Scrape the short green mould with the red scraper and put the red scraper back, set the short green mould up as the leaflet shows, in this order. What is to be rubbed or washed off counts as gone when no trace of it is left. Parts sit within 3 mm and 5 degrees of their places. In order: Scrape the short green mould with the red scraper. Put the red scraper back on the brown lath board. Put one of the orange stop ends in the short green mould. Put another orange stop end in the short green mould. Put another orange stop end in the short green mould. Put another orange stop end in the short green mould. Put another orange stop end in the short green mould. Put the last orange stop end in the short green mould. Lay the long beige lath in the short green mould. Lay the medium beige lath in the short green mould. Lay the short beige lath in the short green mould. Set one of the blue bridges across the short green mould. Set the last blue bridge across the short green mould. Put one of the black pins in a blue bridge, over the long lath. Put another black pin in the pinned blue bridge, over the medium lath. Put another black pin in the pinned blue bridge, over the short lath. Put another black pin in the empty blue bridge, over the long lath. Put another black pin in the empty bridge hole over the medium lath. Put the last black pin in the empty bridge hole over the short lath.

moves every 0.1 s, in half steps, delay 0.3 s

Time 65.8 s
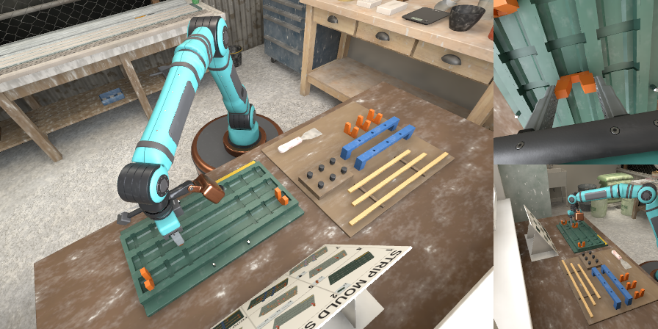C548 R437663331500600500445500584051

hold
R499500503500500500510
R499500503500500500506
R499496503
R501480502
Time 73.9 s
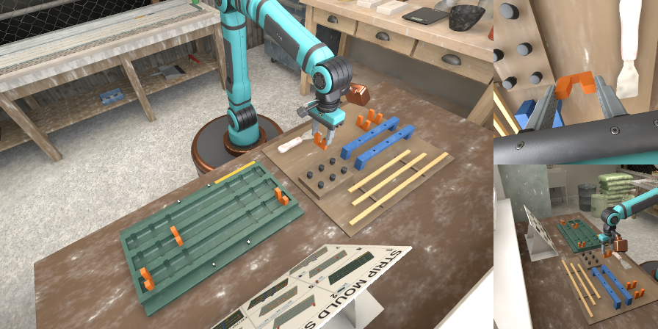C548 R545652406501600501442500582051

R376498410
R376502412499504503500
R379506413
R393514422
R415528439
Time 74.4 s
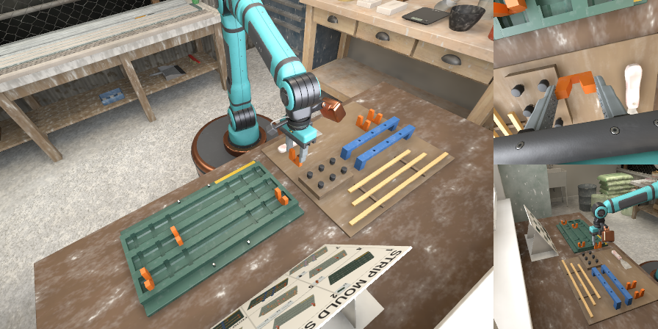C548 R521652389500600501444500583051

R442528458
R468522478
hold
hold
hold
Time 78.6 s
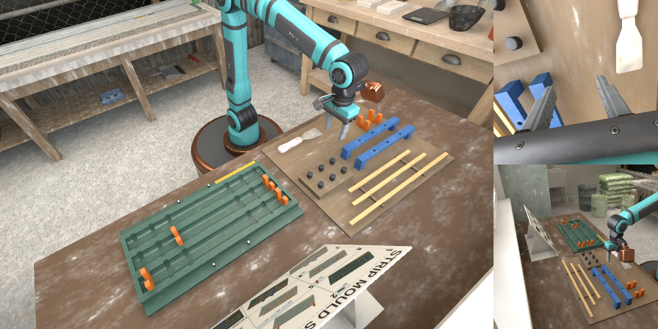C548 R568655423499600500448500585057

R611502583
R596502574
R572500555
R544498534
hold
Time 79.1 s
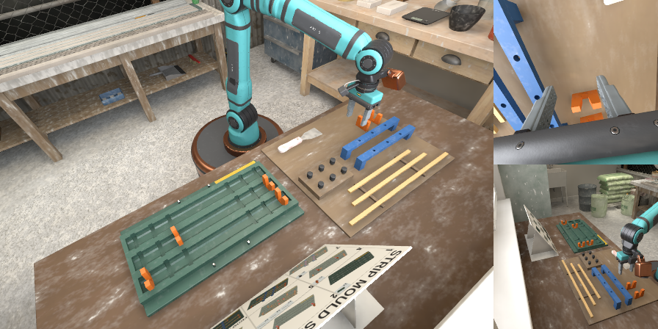C548 R590655440500600499449500586057

hold
hold
hold
R500518500500502500505
R500536500
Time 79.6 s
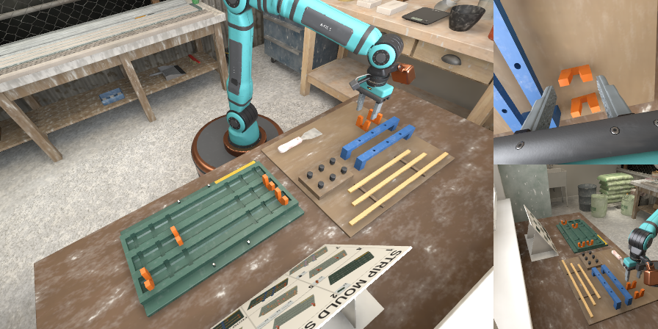C548 R598656445500600500449500586057

R500550500
R498550501
R499534503
hold
hold
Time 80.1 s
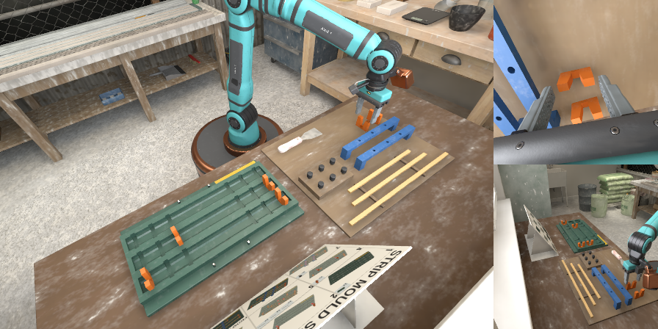C548 R598661445500600500449500586062

hold
hold
R498498501500500500460
R498498501500500500460
R498498501500500500460
R500498500500500500490
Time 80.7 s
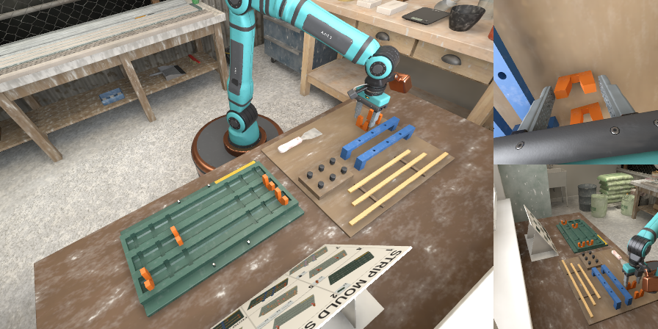C548 R598664445500600500449500586062

R500498500500500500490
R500498500500500500490
R498488501
R498470501
R487448494
R468426485
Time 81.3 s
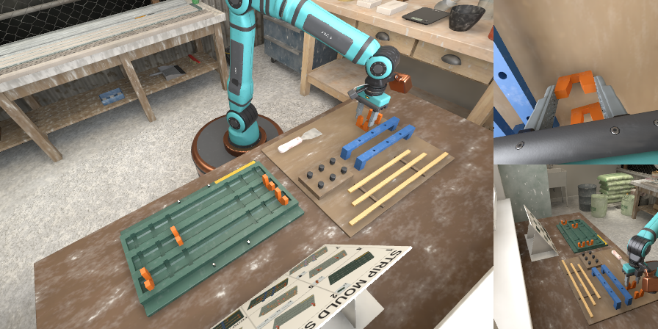C548 R598664445500600500449500586051

R437426467
R406440447
R383460433
R368476423
R363486421498498501500
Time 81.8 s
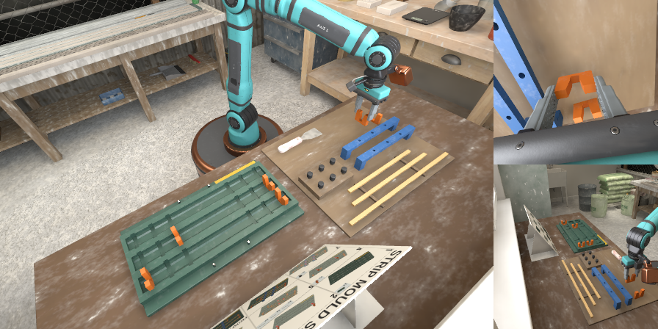C548 R591653441500600500449500586051

R360490420
R359492421
R359492421
R359492421
R360492420499498503500
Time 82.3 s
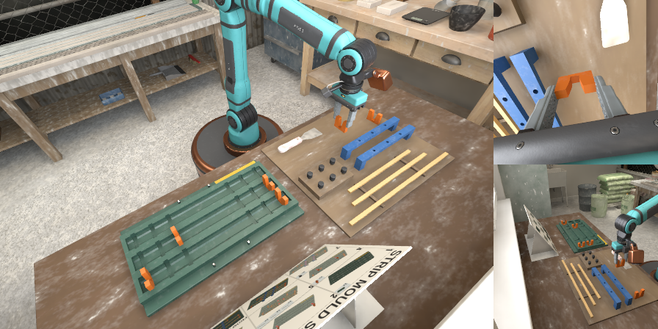C548 R569650428501600500449500586051

R360494418
R360492418
R360492420
R359492421
R359492421
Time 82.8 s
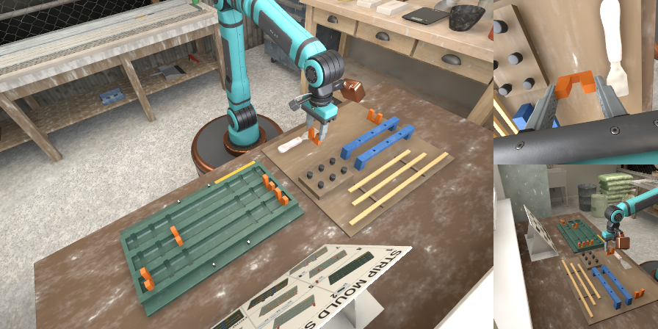C548 R540649411501600500448500585051

R359492421
R360492420501498502500
R360492420
R360492420
R360492420
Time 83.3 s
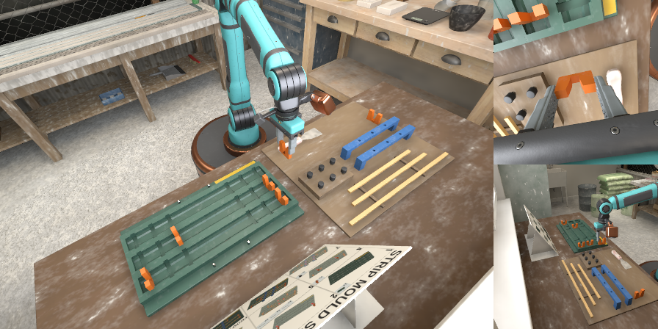C548 R516648397501600500448501585051

R360494420
R359492421
R359492421499498503500
R359492421
R360492420
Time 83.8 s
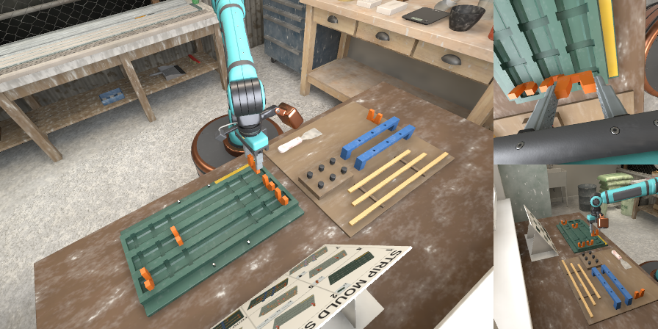C548 R487646380501600501447500585051

R360492420
R360492420
R360492420
R360492420
R360494420499498503500
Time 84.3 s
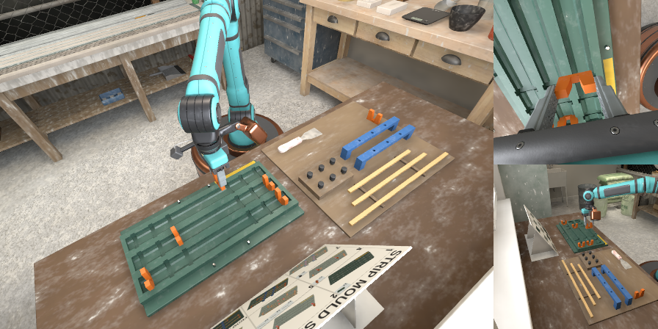C548 R463645366501600501446500584051

R359494421
R359496421
R364510425
R375534429
R400558443
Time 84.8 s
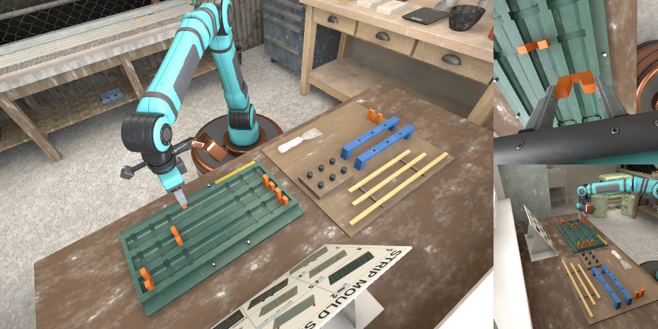C548 R437644350500600500445500584051

R433572462
R464566480
R484542493
hold
R499504503
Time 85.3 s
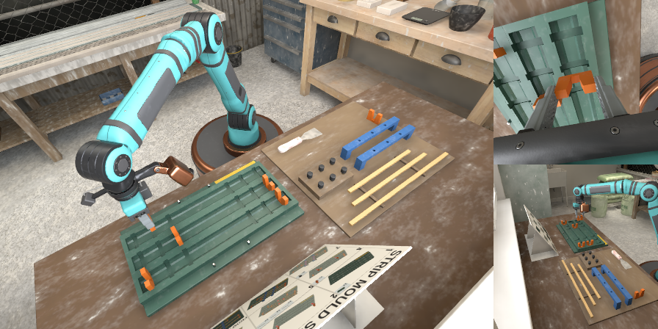C548 R416654338500600500445500584051

hold
hold
hold
hold
hold
hold
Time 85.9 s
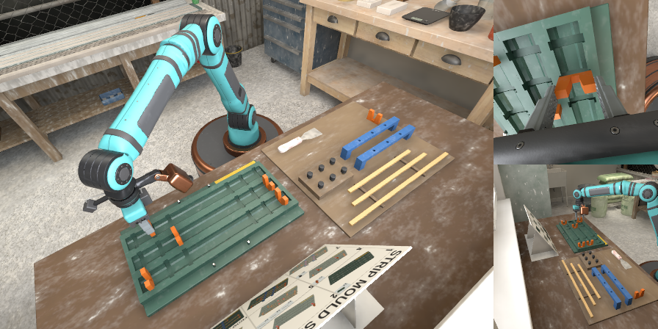C548 R416657337500600500445500584051

R501496504
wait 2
R501502504
R501510504499500498500
R501518504
R501524502
R501528502
R501530502
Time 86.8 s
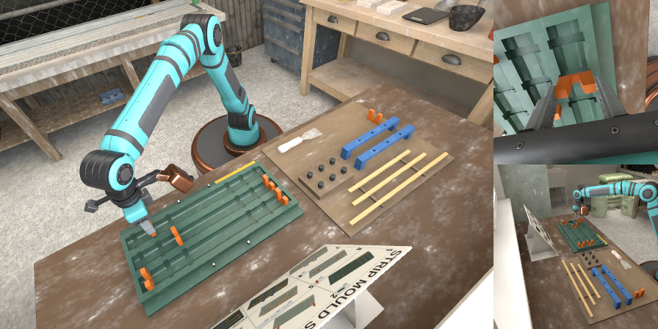C548 R416658338500600500445500584051

R501522504
hold
hold
hold
R500500504502500499510
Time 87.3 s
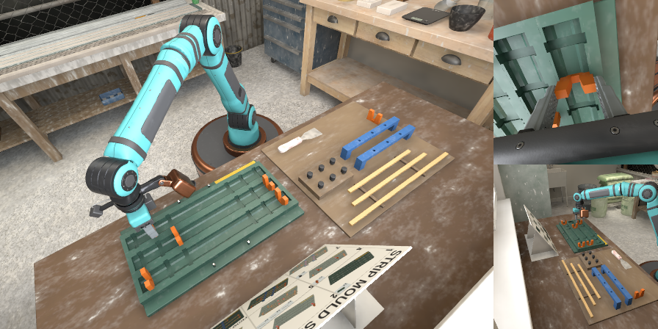C548 R416663338500600500445500584051

R500500504502500499506
hold
hold
R501486502
R501470502
R512452508
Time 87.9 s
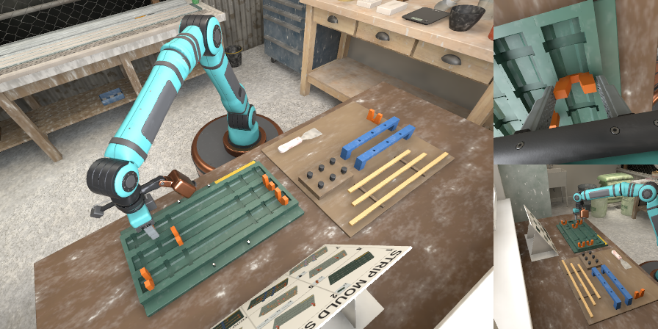C548 R416664338500600500445500584057

R535438523
R566440542
R597454560
R617472572
R628486578500498500500
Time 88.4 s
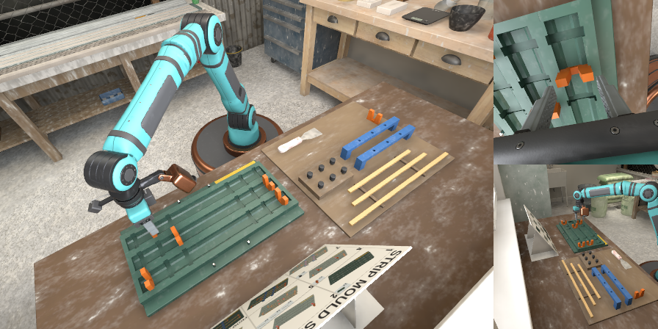C548 R419657339500600500445500584057

R631494581
R632498583499498498500
R634500582
R632500583
R632500583
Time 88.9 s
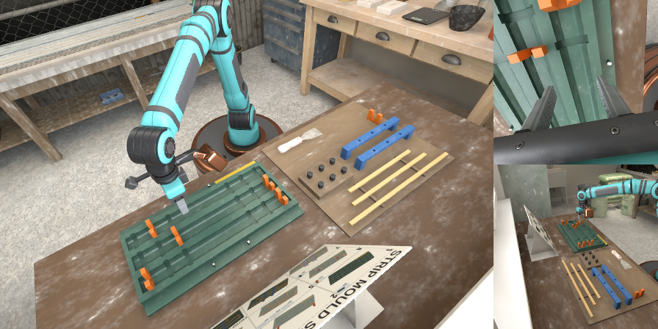C548 R444653354500600500445500583057

R632498583
R634498582500498500500
R633498580
R634498582
R633498580
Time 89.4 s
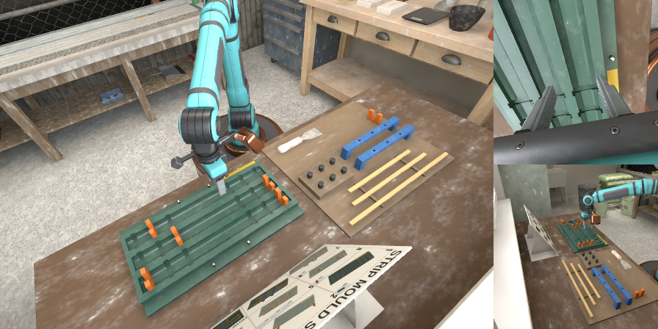C548 R466654368500600500444500583057

R634500582501498497500
R632500583
R632500583
R631498581
R633498580
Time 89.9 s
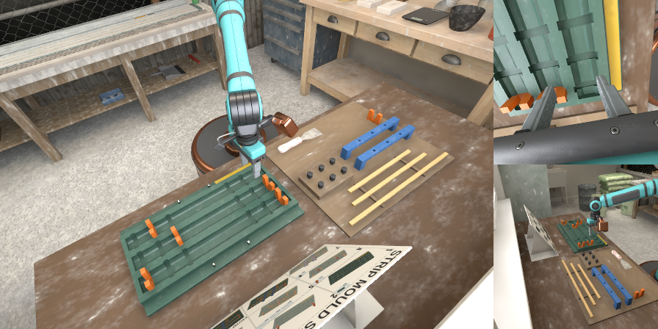C548 R492654383499600500444500583057

R633498580
R634498582499498498500
R634500582
R636498581
R636500581
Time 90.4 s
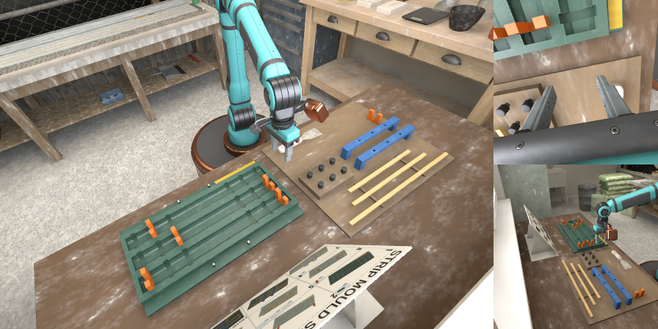C548 R517654398499600500443500582057

R635500580501498497500
R633500580
R633500580
R634500582
R636500581
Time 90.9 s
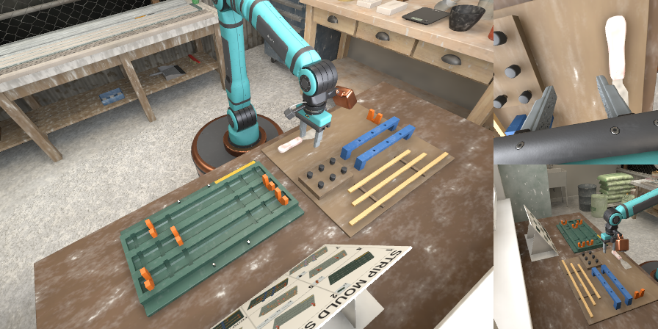C548 R543655413499600499442500582057

R636500581502498499500
R635500580
R635498580
R635498580
R633500580
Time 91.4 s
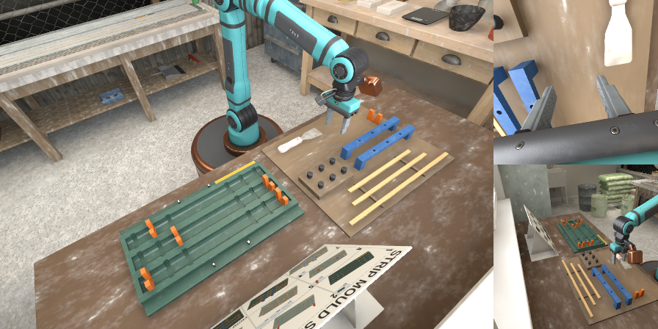C548 R568655429499600500442500581057

R633500580499498498500
R633500580
R625500575
R610498566
R582498549
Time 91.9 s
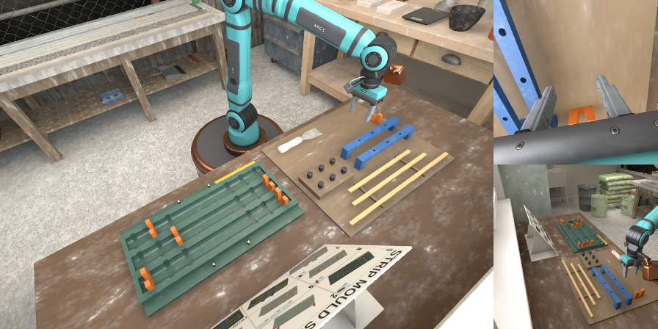C548 R593655444499600500441500581057

R551498529
hold
hold
hold
hold
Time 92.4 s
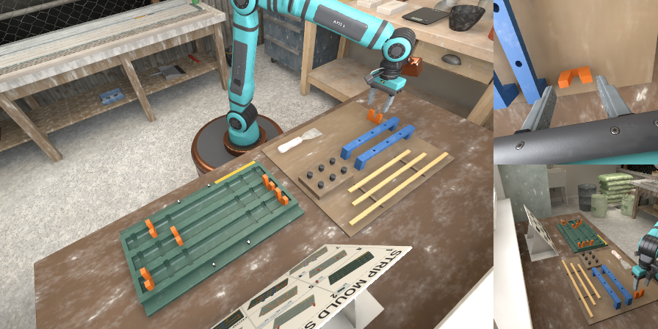C548 R611656455499600499441500581057

hold
hold
R497496499
R497498497
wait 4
R498516501500500500505
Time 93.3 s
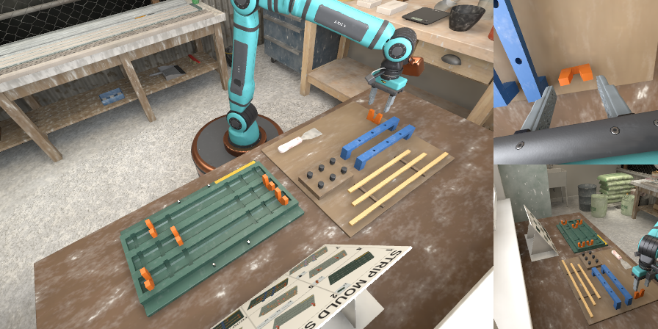C548 R611656454500600500441500581057

R496534501
R496548501
R498548501
R498534501
hold
R498506501
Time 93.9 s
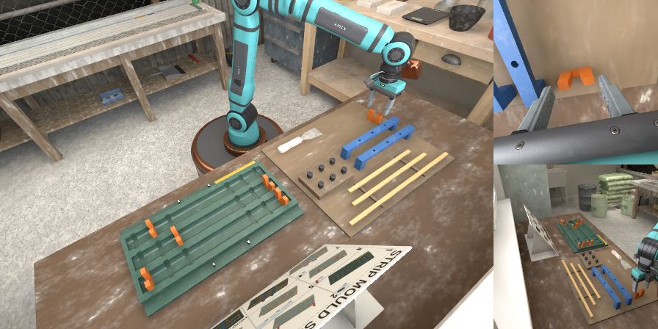C548 R611660454500600500441500581062

hold
hold
hold
R498498501500500500460
R498498501500500500460
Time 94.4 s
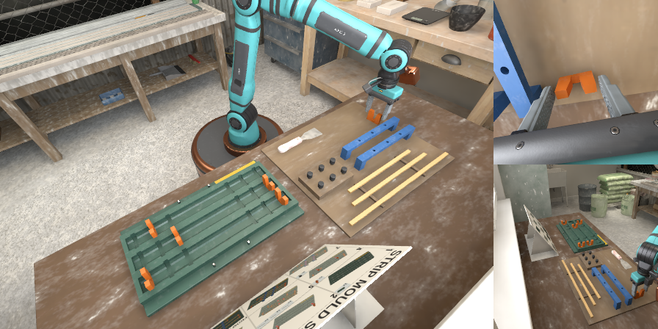C548 R611664454500600500441500581062

R498498501500500500460
R498498501500500500490
R498498501500500500490
R498498501502500499490
R498494501
R497480499
R495462498500500500500
R478438489
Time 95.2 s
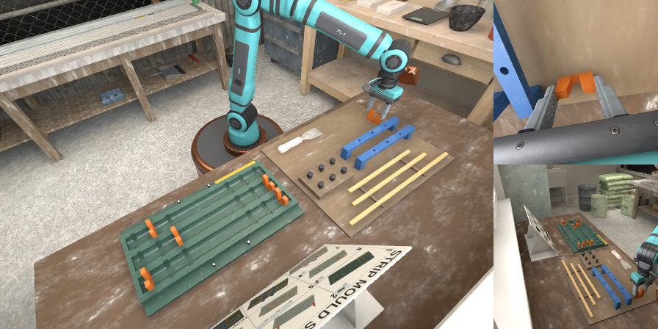C548 R611664454500600500441500581051

R459424478
R425430459
R395448443
R376468431500502500500
R364482425
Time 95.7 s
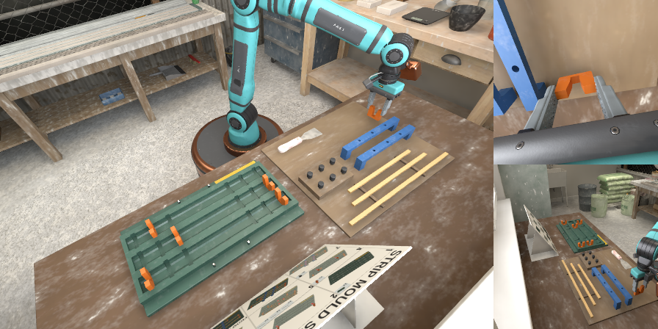C548 R608656452500600500441500581051

R362488424
R362492424
R362492424499502503500
R361492422
R359494423
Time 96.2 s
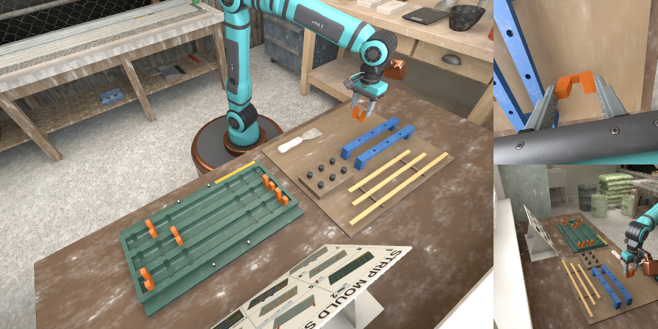C548 R588651441501600501441500581051

R359492423498502501500
R360492425
R362492424
R362494424
R361494422499502503500
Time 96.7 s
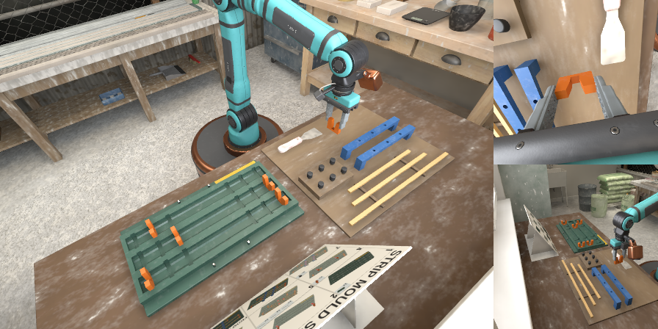C548 R559649424501600501442500582051

R359494423
R359492423
R360492425499502503500
R360492425
R362492424
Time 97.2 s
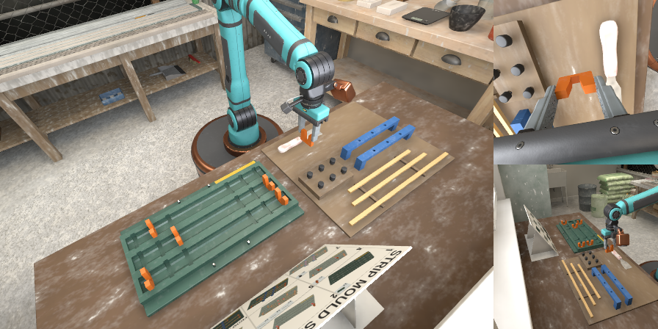C548 R536649411501600501443500582051

R361492422499502503500
R361492422
R362494424
R362494424499502503500
R362498424
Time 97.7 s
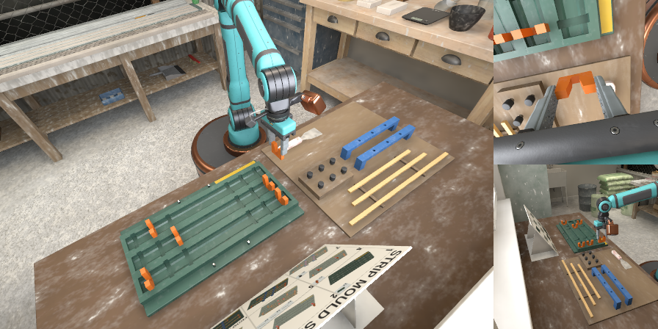C548 R507647394501600501444500583051

R367512426
R376530433
R406550449
R437560467498502501500
R468548485
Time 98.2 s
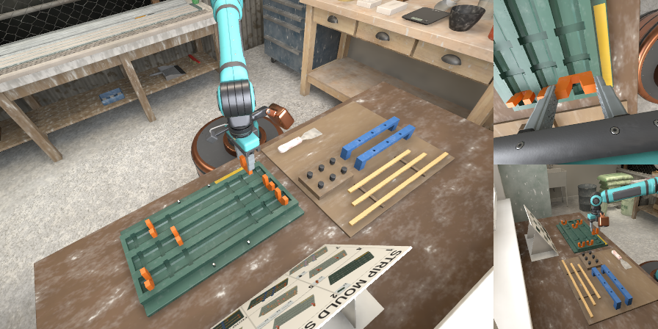C548 R484647381500600501444500583051

hold
R496510500
hold
hold
hold
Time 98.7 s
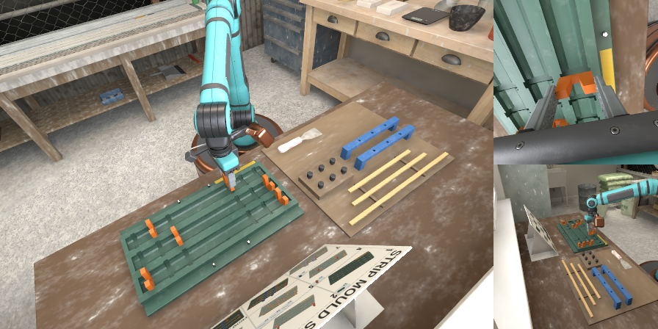C548 R471656374500600500445500584051

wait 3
R501496504
hold
hold
R501504504
R501510504
R501520504
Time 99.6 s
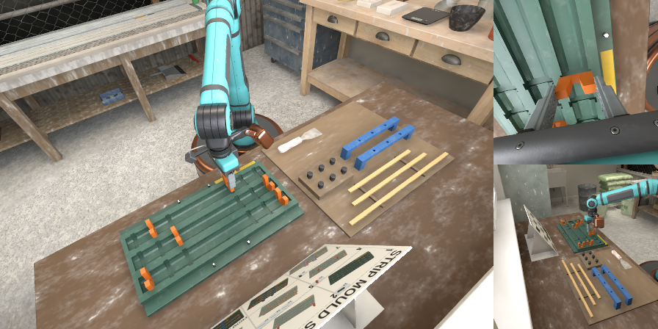C548 R471657374500600500445500584051

R501524504
R500528504
R501530504
R501522504
hold
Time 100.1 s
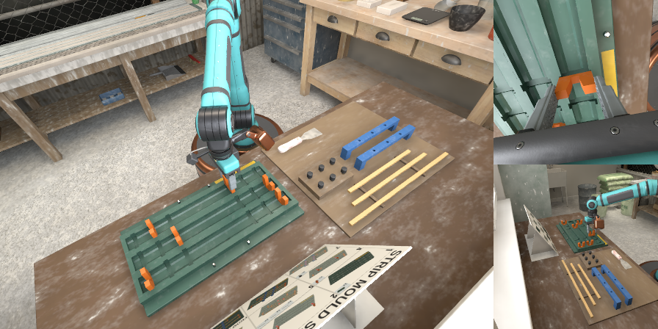C548 R471659374500600500445500584051

hold
hold
R501500504502500499510
R501500504502500499506
hold
